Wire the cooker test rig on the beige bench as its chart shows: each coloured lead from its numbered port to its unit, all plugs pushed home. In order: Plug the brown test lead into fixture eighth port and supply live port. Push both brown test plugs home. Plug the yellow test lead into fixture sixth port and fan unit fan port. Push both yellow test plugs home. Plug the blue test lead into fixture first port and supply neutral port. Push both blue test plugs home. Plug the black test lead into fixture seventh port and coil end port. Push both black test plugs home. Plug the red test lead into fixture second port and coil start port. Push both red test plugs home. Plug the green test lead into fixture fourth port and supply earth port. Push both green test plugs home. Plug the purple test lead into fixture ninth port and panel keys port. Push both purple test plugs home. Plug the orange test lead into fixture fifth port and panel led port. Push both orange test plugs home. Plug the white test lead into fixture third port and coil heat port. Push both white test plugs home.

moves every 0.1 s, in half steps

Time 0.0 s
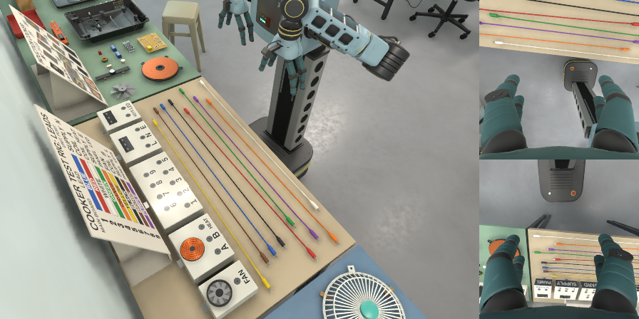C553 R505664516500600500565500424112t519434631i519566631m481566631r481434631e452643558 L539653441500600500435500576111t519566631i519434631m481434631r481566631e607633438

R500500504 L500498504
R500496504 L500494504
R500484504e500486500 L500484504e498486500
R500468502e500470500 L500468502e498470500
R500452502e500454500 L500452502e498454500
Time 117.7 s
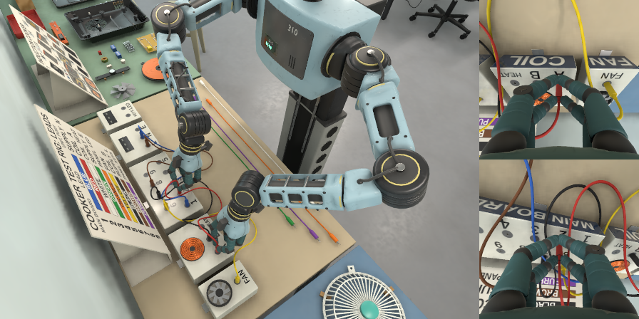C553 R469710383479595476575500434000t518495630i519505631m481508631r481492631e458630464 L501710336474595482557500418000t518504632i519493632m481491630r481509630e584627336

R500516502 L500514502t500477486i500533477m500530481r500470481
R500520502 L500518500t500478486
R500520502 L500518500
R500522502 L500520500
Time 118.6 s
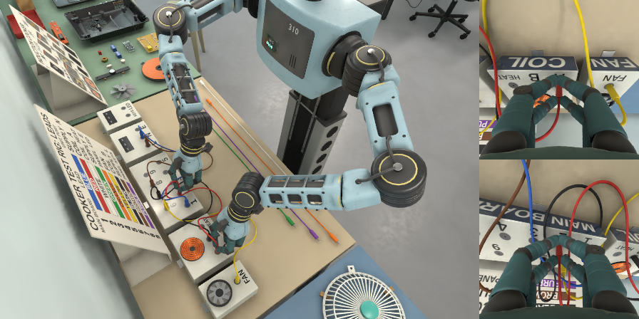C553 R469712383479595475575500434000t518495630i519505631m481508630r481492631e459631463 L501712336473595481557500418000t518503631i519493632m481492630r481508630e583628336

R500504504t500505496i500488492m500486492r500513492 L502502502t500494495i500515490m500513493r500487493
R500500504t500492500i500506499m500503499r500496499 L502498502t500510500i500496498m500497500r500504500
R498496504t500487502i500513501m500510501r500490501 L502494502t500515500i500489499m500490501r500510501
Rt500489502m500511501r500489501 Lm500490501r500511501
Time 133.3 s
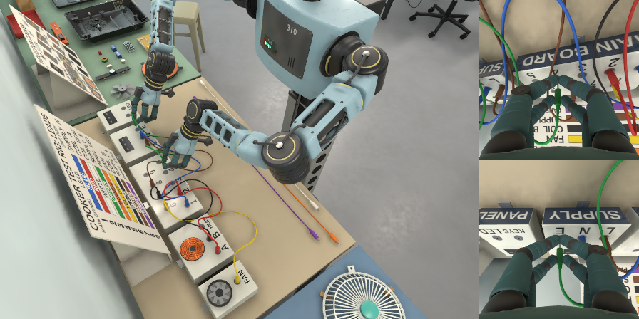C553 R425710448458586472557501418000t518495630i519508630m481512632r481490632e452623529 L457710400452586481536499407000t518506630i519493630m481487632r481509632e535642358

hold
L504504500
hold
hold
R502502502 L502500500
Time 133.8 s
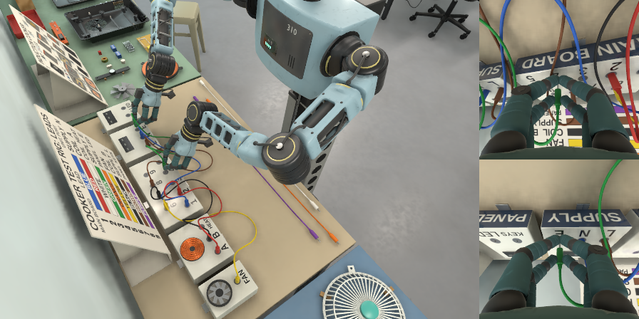C553 R425711447459587472557501418000t518495630i519508630m481512632r481490632e451624529 L457711400453586482536500407000t518506630i519493630m481487632r481509632e535643358

R502504502 L502504498498502502500
R502508502 L502508500
R502508500 L504510500
R502508500 L504510500
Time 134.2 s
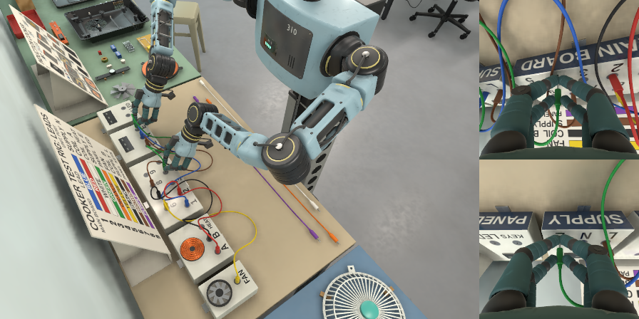C553 R425712448459587472557501418000t518495630i519508630m481512632r481490632e451624528 L457712400452586481535499406000t518506630i519493630m481487632r481509632e535644358

R502508500 L502508498
L502506498
R504504500
hold
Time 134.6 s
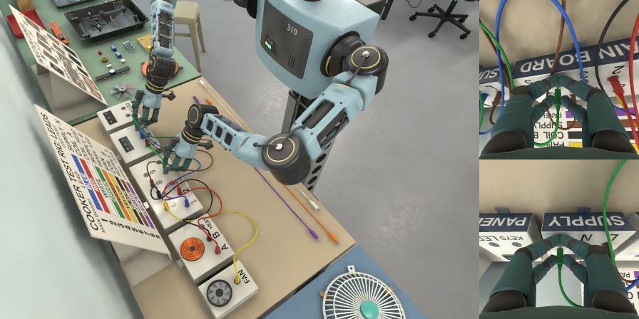C553 R425713448458587472557501418000t518495630i519508630m481512632r481490632e451625528 L457713400452586481535499406000t518506630i519493630m481487631r481509632e536644358

hold
hold
R502502498502500496500t500505498i500493497m500488496r500511496 L502502500502500496500t500496498i500506497m500511496r500491496
R502502498504500494500i500492496r500511495 L502502500502500490500i500507497r500490496
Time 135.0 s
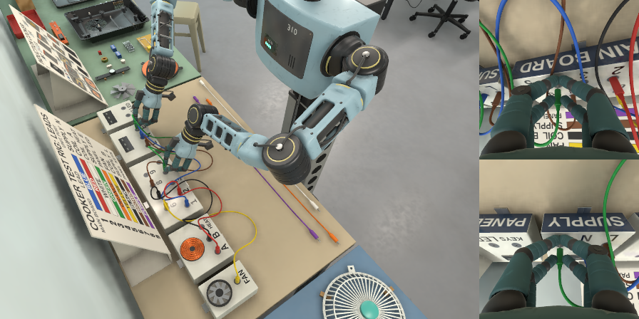C553 R425713448459587472557500418000t518495630i519508630m481512632r481490632e451625528 L457713400452586482535499406000t518506630i519494630m481487631r481509631e536644358

R500504498506500492500e492490482 L502502500504500486500
R500504498506500490500i500492497 L502504500506500486500
R500506500506500490500m500488495 L502504500506500486500
R502504500506500492500 L502504500506500486500
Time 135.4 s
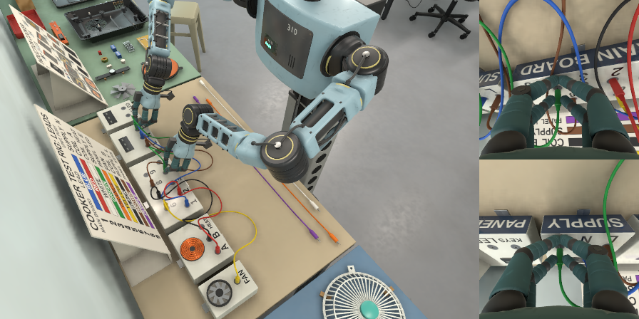C553 R425714448464590475557500418000t518495630i519507631m481512632r481490631e450623526 L458714400459590484535499406000t518506630i519494630m481487631r481509631e534644359

L502502500
hold
R500502500502500498500
hold
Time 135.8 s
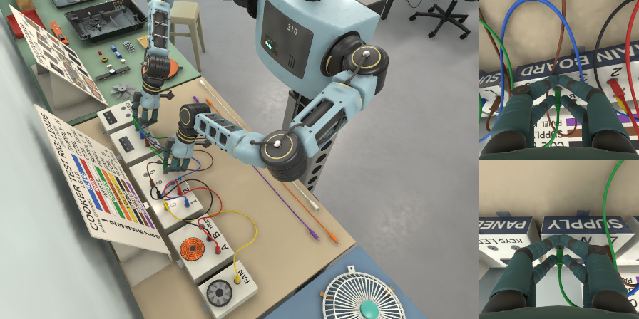C553 R425714448465590476557500418000t518495630i519507631m481512631r481490631e450623525 L458714400462591485535499406000t518506630i519494630m481487631r481509631e534644360

hold
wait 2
Rt500503498i500494497m500490496r500510496 Lt500497499i500505497m500509496r500492496
Rt500497500i500500499m500496498r500503498 Lt500503500i500499499m500504498r500498498
Rt500490500i500507500m500503499r500496499 Lt500509501i500492501m500498500r500505500
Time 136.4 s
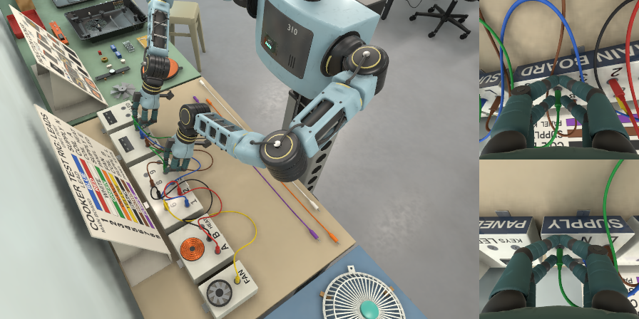C553 R425714448465591476557500418000t518494630i519507630m481512631r481490631e450623525 L458714400462591485535499406000t518506630i519493630m481487631r481510631e534644360

Rt500489501i500509501m500505500r500494500 Lt500510501i500490501m500496500r500507500
Rm500505500r500494500 Lm500495500r500507500
Rt500495501i500506501 Lt500506501m500497500r500504500
Rm500501500r500498500
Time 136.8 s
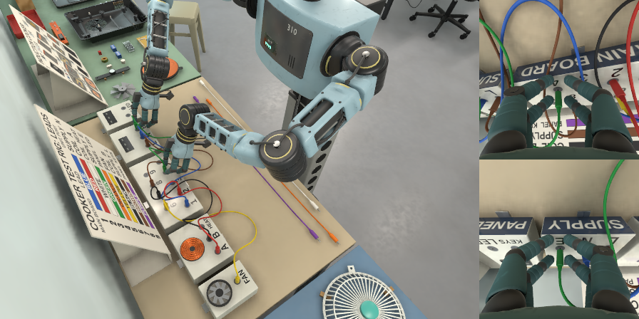C553 R425714448465591476557500418014t518485631i519515631m481517631r481484631e450623525 L458714400462591485535499406015t518515631i519484631m481483631r481517631e534644360

Rt500497500i500504500 Lt500504501
R500496498502500498500 L500496498502500498500
R498488498506500492500 L498488498504500492500
R496478496508500488500i500501500 L494480498506500488500
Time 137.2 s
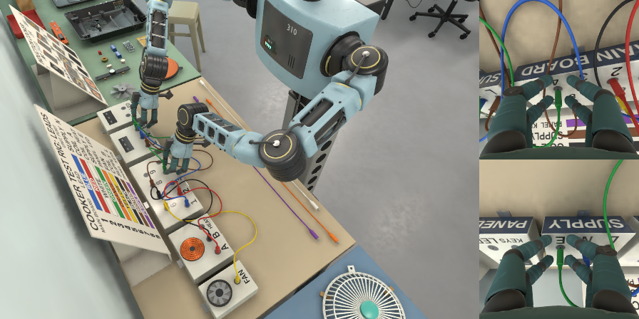C553 R424713448467592478557500418020t518482631i519518631m481517631r481483631e450623525 L457713400464592486535499406019t518519632i519483631m481483631r481517631e534643360

R496472494510500484500t500501500i500499500 L494472498506498484500t500499500e482478508
R498474494510500486500 L494474500506500486500
Lt500498499
hold
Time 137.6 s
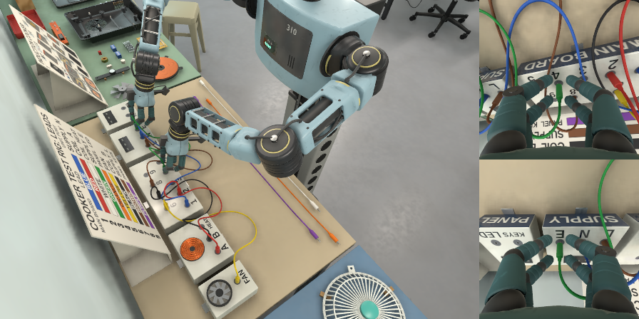C553 R424710447474595482557500418018t518483631i519517631m481517631r481483631e449620523 L456710400471595489535500406017t518517631i519483631m481483631r481517631e531640361

hold
hold
hold
Rt500504500i500496500m500495500r500505500 Lt500496500i500505500m500505500r500495500
hold
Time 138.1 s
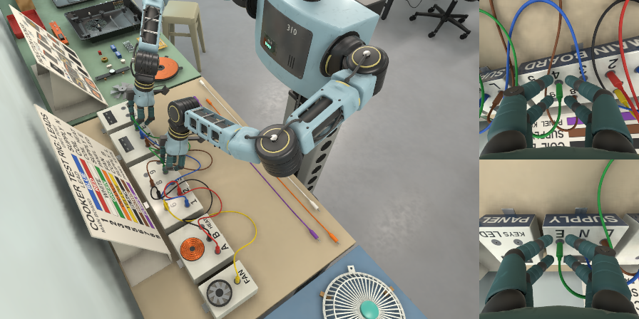C553 R424710447474595482557500418015t518485631i519516631m481515631r481485631e449620523 L456710400471595489535500406013t518515631i519485631m481485631r481515631e531640361

Rt500505500i500496500m500495500r500505500 Lt500496500i500505500m500505500r500495500
Rt500505500i500496500m500495500r500505500 Lt500496500i500505500m500505500r500495500
Rt500505500i500496500m500495500r500505500 Lt500496500i500505500m500505500r500495500
Rt500505500i500496500m500495500r500505500 Lt500496500i500505500m500505500r500495500
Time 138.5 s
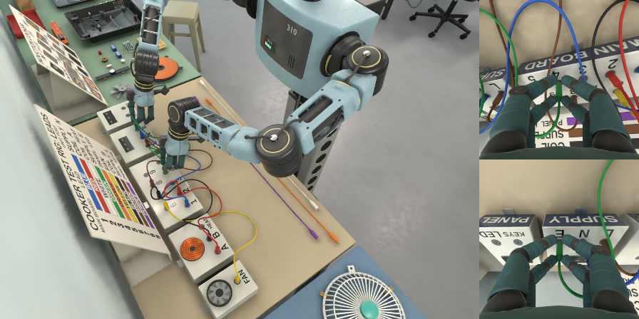C553 R424710447474595482557500418004t518491631i519511631m481510632r481490631e449620523 L456710400471595489535500406003t518510631i519491631m481490631r481510632e531640361

Rt500505500i500496500m500499500r500501500 Lt500496501i500505500m500500499r500500499
Rt500505500i500496500m500500499 Lt500496500i500504500m500500499r500500499
Rt500505500i500496500 Lt500499500i500501500m500503499r500497499
R504500500t500505500i500495500 L504500498t500495497i500509496m500511496r500488496
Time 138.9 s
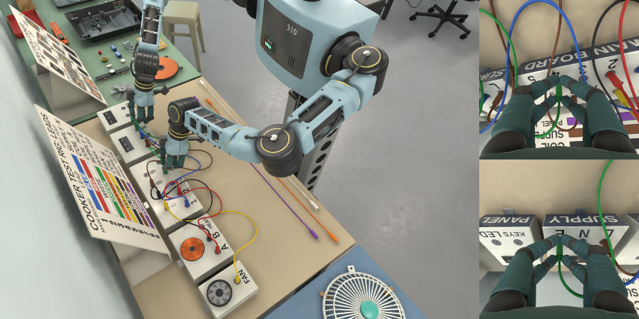C553 R424710447474595482557500418000t518495632i519509632m481511631r481490632e449620523 L456710400471595489535500406000t518507631i519493632m481490631r481510631e531640361

R506500498t500505500i500494500 L504500498t500489494i500519489m500522490r500478490
R506502498i500493499 L504504498t500481489i500529481m500531481r500469481
R504506498t500505498i500494497m500496499r500505498 L504506498t500481488i500529479m500532479r500468479
R502510500t500511494i500484491m500486494r500515493 L502510498t500482489i500529480m500532480
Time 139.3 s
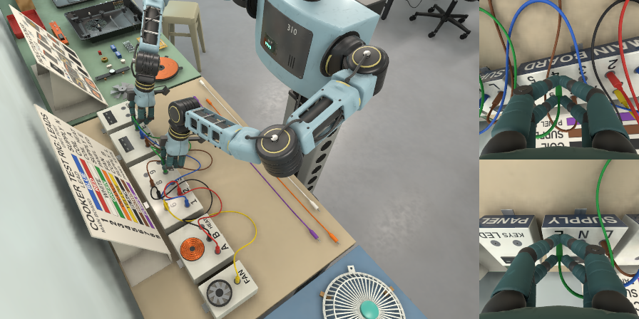C553 R424710447474595482557500418000t518496633i519508633m481510631r481491631e449620522 L456710400471595489535500406000t518505629i519496630m481492631r481508631e531640361

R502512500t500518489i500473483m500475487r500525486 L502514498m500531480
R502516500t500514492i500478489m500481491r500519491 L502518500
R500518500t500512493i500481490m500483492r500517492 L502520500
R500520500t500513493i500479489m500482491r500518491 L502520498
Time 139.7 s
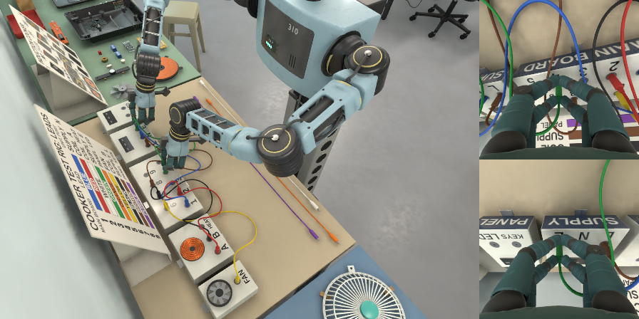C553 R424712447473595482557500418000t518497631i519508632m481509631r481492631e449621522 L456712400470595489535500406000t518505629i519496630m481492631r481508631e531641361

Rt500514493i500478488m500481491r500519491 L500518498
Rt500515492i500477487m500480490r500521490 L502514498
R502512500i500476487m500479490r500522489
Rt500516491i500475486m500478489r500523488
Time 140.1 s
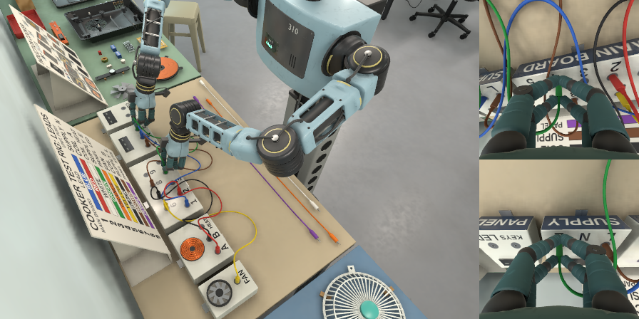C553 R424712447473595482557500418000t518498631i519508632m481509630r481492631e449621522 L456712400470595489535500406000t518505629i519496630m481492631r481508631e531641361

Rt500517490i500474484m500477487r500524487
Rt500518490i500473484m500476487r500525486
Rt500518489i500471483m500475486r500526485
Rt500519489i500470482m500474485r500527484
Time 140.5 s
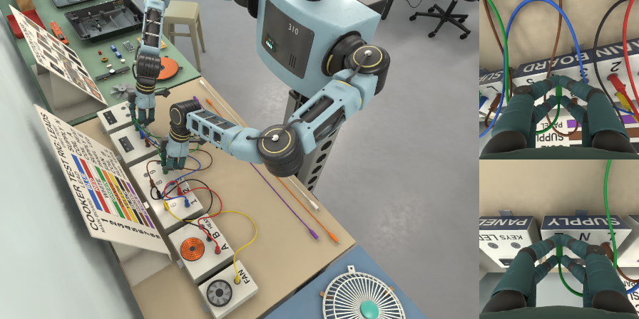C553 R424712447473595482557500418000t518498631i519508632m481509630r481492630e449621522 L456712400470595489535500406000t518505629i519496630m481492631r481508631e531641361

Rt500520488i500470480m500473484r500528483
R502510500t500519489i500470481m500474485r500527484 L502512498t500483490i500527481m500530481r500470481
R502506500t500509494i500481489m500483491r500517491 L502508498t500492495i500516489m500519489r500481489
R502500502t500493498i500499496m500499498r500500498 L502502500t500505500i500498498m500501498r500499498
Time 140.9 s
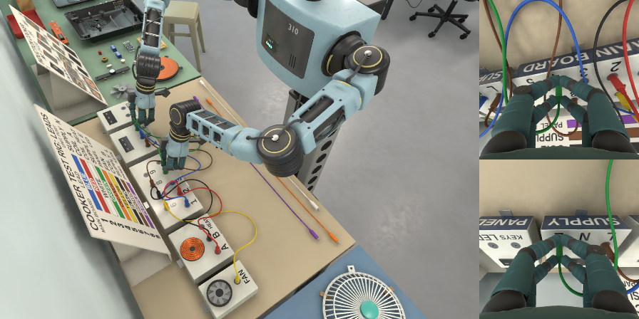C553 R424712447473595482557500418000t518497631i519507632m481509630r481492630e449621522 L456712400470595489535500406000t518506629i519496630m481491631r481508631e531641361

R502496502t500485500i500510499m500509501r500490501 L502498500t500512501i500487501m500491500r500510500
R502494502t500486500i500511500m500510501r500489501 L504494500t500511502i500487502m500490501r500511501
R504492500m500510501r500489501 Li500489502m500490501r500511501
R504492500m500505501r500495501 L504492502m500494501r500505501
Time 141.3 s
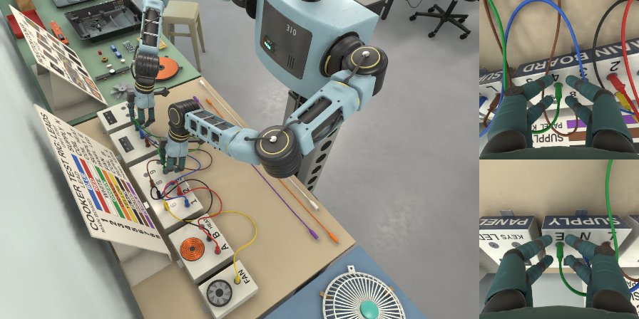C553 R424712447474595482557500418019t518482631i519517631m481519631r481481631e449621522 L456712400471595489535500406017t518517631i519484631m481482631r481519631e531641361

Rm500501500r500499500 Lm500498500r500501500
Lm500501500
Rm500499500r500501500
hold
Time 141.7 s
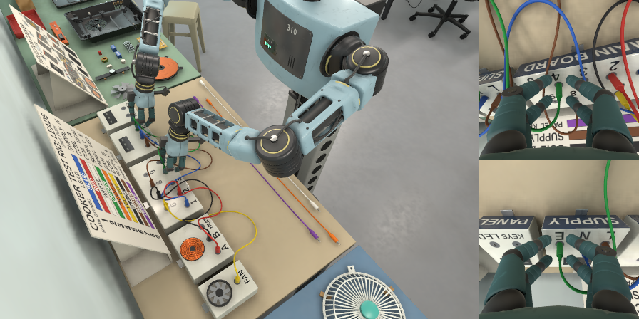C553 R424711447474595482557500418020t518481631i519518631m481519631r481481631e449621522 L456711400471595489535500406019t518518631i519482631m481482631r481519631e531641361

hold
R504494500 L504496500
R506488502 L506488500
R510476504 L512476502
R516464508 L518464504
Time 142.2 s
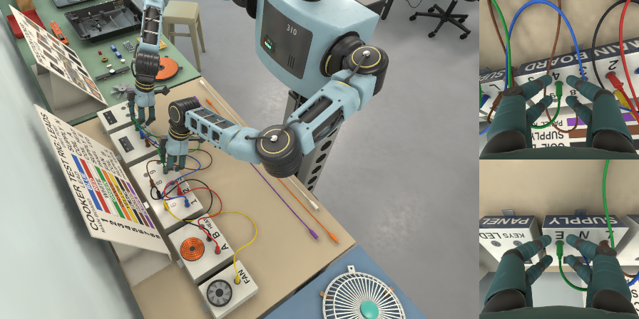C553 R424710447474595482557500418020t518481631i519518631m481519631r481482631e449620523 L457710400471595489535500406019t518518631i519482631m481482631r481519631e531640360

R516460510 L520460506
R516466508 L518462504
R512468508502498498500e504482508 L522460500500500498500e502494494
R514464508506496498500 L532456494498504494500e508474482
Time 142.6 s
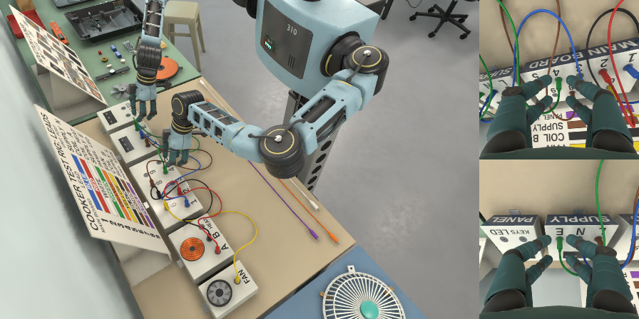C553 R426704449474595482557500418020t518481631i519518631m481519631r481482631e450618527 L459704401471595489535500406019t518518631i519482631m481482631r481519631e533638358

R520456516516488496500 L552450484496510484500
R528448526526480496500 L574444473492518476500
R540444538538470494500 L598446459490526464500
R550444550550460492500 L618450449486532454500
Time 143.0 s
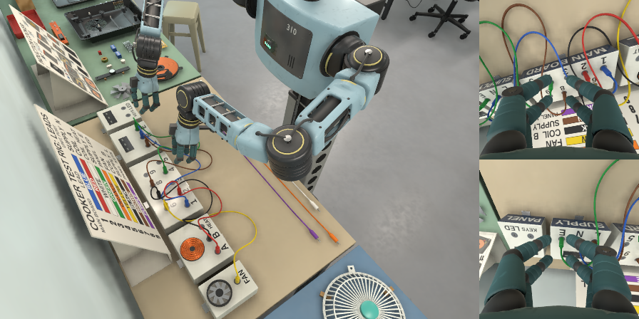C553 R430697453477597491565508424020t518481631i519518631m481519631r481482631e451614528 L469695398480597487527493404019t518518631i519482631m481482631r481519631e536632353

R560452558558454490500 L634460439484538446500
R564462564562452488500 L642468435482540440500
R569474567564452488500 L643478431482542438500
R571484569564450488500 L644484433482542438500e538470472
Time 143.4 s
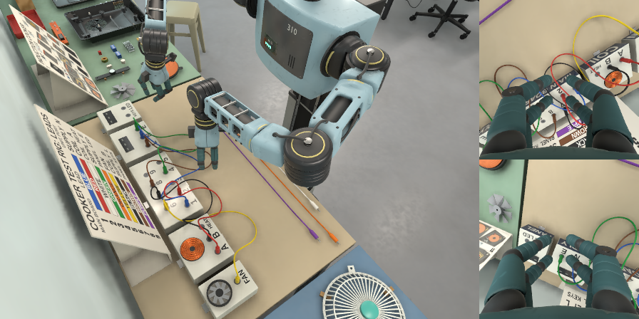C553 R439690463482597516582524448020t518481631i519518631m481519631r481482631e450610526 L491690388505598480502480402019t518518631i519482631m481482631r481519631e543627347

R571494569564450488500 L644492433480542438500e532454476
R571504567564450488500e484488440 L644498435480542438500e522438484
R570516565566450488500e481494424 L642506435480542438500e516434490
R568524563566450490500 L642512435480542438500e516456492
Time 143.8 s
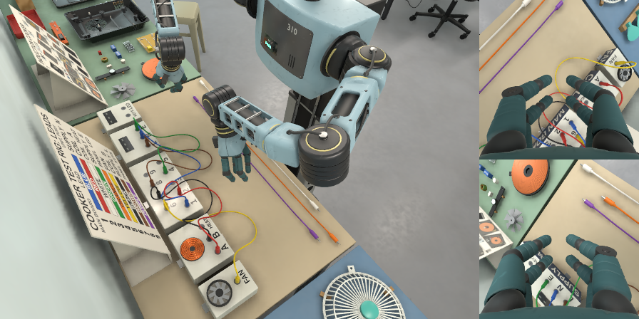C553 R450690474479588543593531482020t518481631i519518631m481519631r481482631e448608518 L514689377529589466472474408019t518518631i519482631m481482631r481519631e548619343

R566534560564450490500 L640522437482540438500e514482494
R564540556564450490500 L640528439482540438500
R562550552564450488500 L638538443482540438500
R558558548564450488500 L636546445480542438500
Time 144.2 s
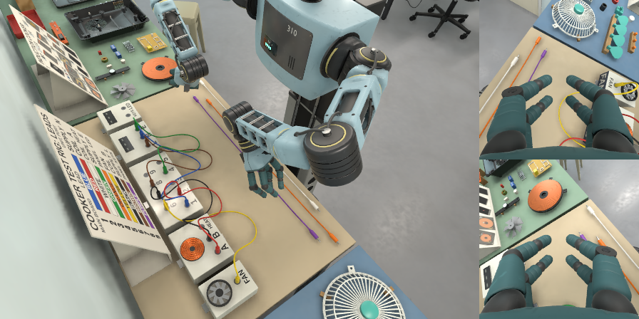C553 R460696484469570564595525519020t518481631i519518631m481519631r481482631e446613502 L536693367546573449444479420019t518518631i519482631m481482631r481519631e551617341

R554566542560452488500 L628556453482542440500
R548570534556454490500 L618566459482540444500
R540570528548460490500 L602572469484534450500
R534566522538468492500 L586576479488528460500
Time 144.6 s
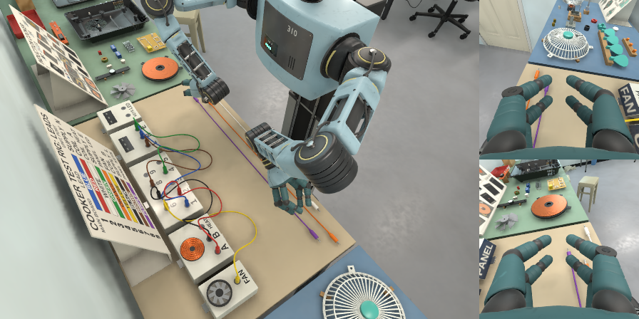C553 R467706490454550574587509548020t518481631i519518631m481519631r481482631e448627484 L555703360552552432424492435019t518518631i519482631m481482631r481519631e549626343

R526558516526478494500 L566572490492520472500
R520550512514486496500 L550566498496512484500
R512540510 L534554502
R508530506 L522540504
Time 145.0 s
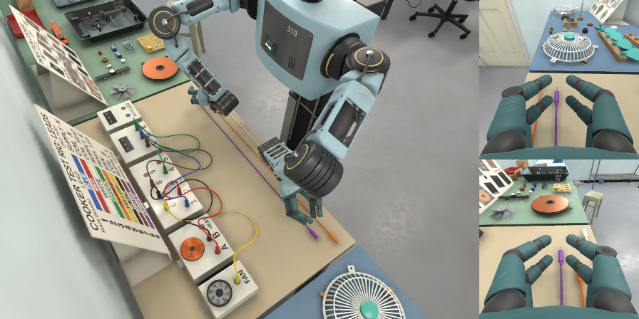C553 R470715492448542574582501557020t518481631i519518631m481519631r481482631e453637477 L564713358552542426418500442019t518518631i519482631m481482631r481519631e546636346

R506518504500500500500 L512526504
R504510504 L506514502
hold
hold
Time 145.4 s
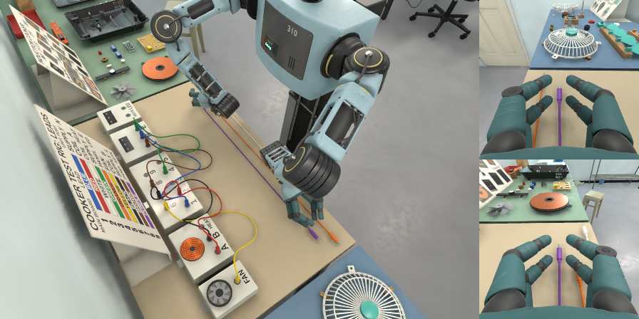C553 R471717492448542574582500557020t518481631i519518631m481519631r481482631e453639477 L565717358552542426418500443019t518518631i519482631m481482631r481519631e546639347

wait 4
L500500502
hold
L500500504
hold
L500498502
hold
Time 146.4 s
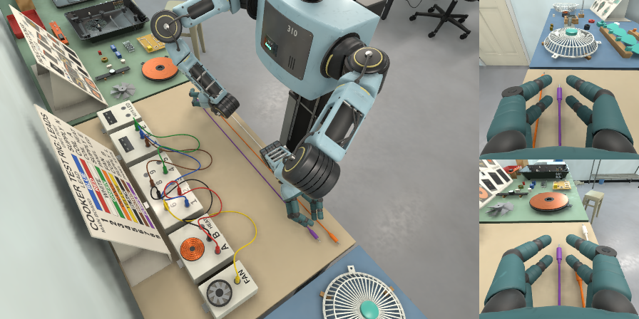C553 R471717492448542574582500557020t518481631i519518631m481519631r481482631e453639477 L565717359552542426418500443019t518518631i519482631m481482631r481519631e546639347

hold
R504516498 L500516502500502500500
R504532496500498500500 L498532502
R502542498 L500542500
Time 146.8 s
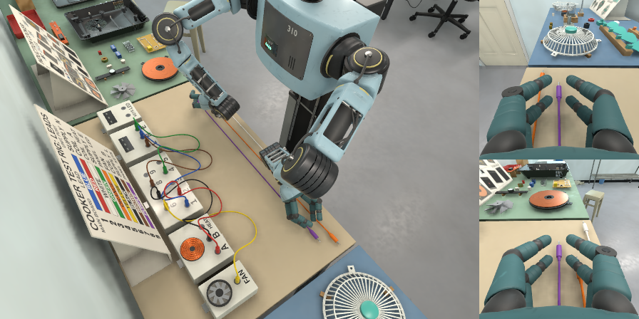C553 R471720492448542574582500557020t518481631i519518631m481519631r481482631e454640476 L564720359552542425418500443019t518518631i519482631m481482631r481519631e546640348

R498540504 L504540496
R494530510 L508532492
R492522516 L512520486
R490514520 L514512482e520504492
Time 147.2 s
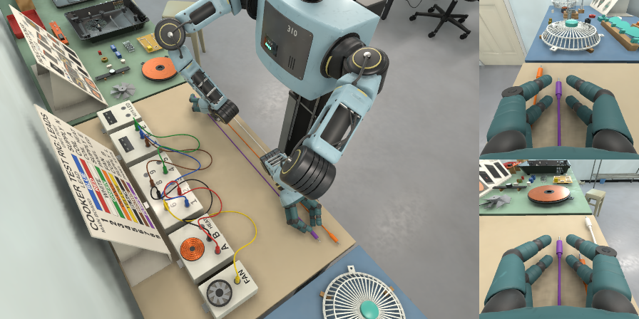C553 R470725493448542574582500558020t518481631i519518631m481518631r481482631e456644476 L566725357552542425418500443019t518518631i519482631m481482631r481519631e546644350

R486508524e494502522 L516508480e526502488
R486504524e492502528 L516504480e528502486
R486504524e490502530 L516502482e526500486
L510500488
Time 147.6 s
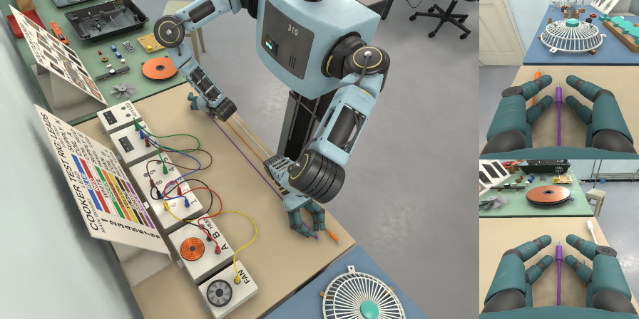C553 R468725496448542574582500558020t518481631i519518631m481517631r481482631e454644480 L568725354551542425418500443019t518518631i519482631m481482631r481518631e550644347

hold
Rm500502501
hold
hold
Rt500504500i500495500m500497501r500504500 Lt500495500i500505500m500504501r500496501
